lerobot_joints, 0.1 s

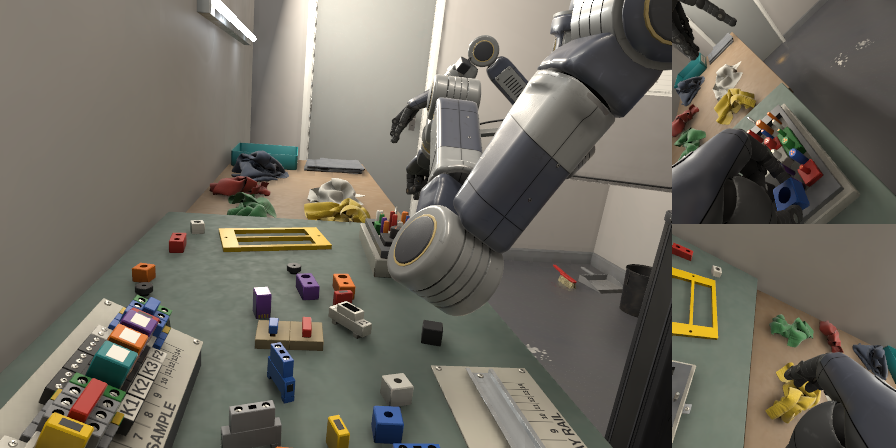R joints 92 52 -60 122 60 -95 7, 382 -371 1074, 0 0 -100, 100 0 0, 96, tips 15 -12 123, 21 106 124, 4 106 125, -13 107 122, -28 104 102. L joints 20 33 -78 118 35 -83 4, 287 -81 968, -1 1 -100, -30 95 1, 10, tips 15 -30 124, 16 -66 125, 7 -45 63, -10 -42 57, -22 -42 51. Torso joints 649. Base. Camera 183 762 1179, 31 -91 -28, -94 -34 8
{"right_j1.pos": 92.4, "right_j2.pos": 52.4, "right_j3.pos": -59.8, "right_j4.pos": 122.0, "right_j5.pos": 60.0, "right_j6.pos": -94.8, "right_j7.pos": 7.5, "right_grip.pos": 100, "right_thumb_x.pos": 15.0, "right_thumb_y.pos": -12.0, "right_thumb_z.pos": 123.1, "right_index_x.pos": 21.1, "right_index_y.pos": 105.6, "right_index_z.pos": 124.2, "right_middle_x.pos": 4.0, "right_middle_y.pos": 106.3, "right_middle_z.pos": 125.3, "right_ring_x.pos": -12.5, "right_ring_y.pos": 106.7, "right_ring_z.pos": 121.6, "right_little_x.pos": -28.1, "right_little_y.pos": 104.3, "right_little_z.pos": 102.2, "left_j1.pos": 19.6, "left_j2.pos": 32.8, "left_j3.pos": -78.4, "left_j4.pos": 118.1, "left_j5.pos": 34.8, "left_j6.pos": -82.9, "left_j7.pos": 4.3, "left_grip.pos": 11, "left_thumb_x.pos": 15.2, "left_thumb_y.pos": -29.9, "left_thumb_z.pos": 123.7, "left_index_x.pos": 15.9, "left_index_y.pos": -66.1, "left_index_z.pos": 124.9, "left_middle_x.pos": 6.5, "left_middle_y.pos": -44.6, "left_middle_z.pos": 63.4, "left_ring_x.pos": -10.1, "left_ring_y.pos": -42.3, "left_ring_z.pos": 56.7, "left_little_x.pos": -21.8, "left_little_y.pos": -41.6, "left_little_z.pos": 51.4, "t1.pos": 648.7, "forward.pos": 0.0, "left.pos": 0.0, "turn_left.pos": 0.0}

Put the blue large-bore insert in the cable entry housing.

{"right_j1.pos": 92.5, "right_j2.pos": 52.3, "right_j3.pos": -59.9, "right_j4.pos": 122.0, "right_j5.pos": 60.0, "right_j6.pos": -94.8, "right_j7.pos": 7.4, "right_grip.pos": 100, "right_thumb_x.pos": 14.9, "right_thumb_y.pos": -12.0, "right_thumb_z.pos": 123.1, "right_index_x.pos": 21.1, "right_index_y.pos": 105.6, "right_index_z.pos": 124.3, "right_middle_x.pos": 3.9, "right_middle_y.pos": 106.3, "right_middle_z.pos": 125.3, "right_ring_x.pos": -12.6, "right_ring_y.pos": 106.7, "right_ring_z.pos": 121.6, "right_little_x.pos": -28.2, "right_little_y.pos": 104.3, "right_little_z.pos": 102.2, "left_j1.pos": 5.4, "left_j2.pos": 36.1, "left_j3.pos": -73.5, "left_j4.pos": 112.0, "left_j5.pos": 28.7, "left_j6.pos": -81.5, "left_j7.pos": 15.3, "left_grip.pos": 0, "left_thumb_x.pos": 17.0, "left_thumb_y.pos": -48.8, "left_thumb_z.pos": 117.4, "left_index_x.pos": 18.3, "left_index_y.pos": -46.5, "left_index_z.pos": 118.4, "left_middle_x.pos": 6.5, "left_middle_y.pos": -44.6, "left_middle_z.pos": 63.3, "left_ring_x.pos": -10.5, "left_ring_y.pos": -41.8, "left_ring_z.pos": 57.2, "left_little_x.pos": -21.5, "left_little_y.pos": -41.6, "left_little_z.pos": 51.3, "t1.pos": 649.1, "forward.pos": -0.2, "left.pos": -0.2, "turn_left.pos": 0.0}
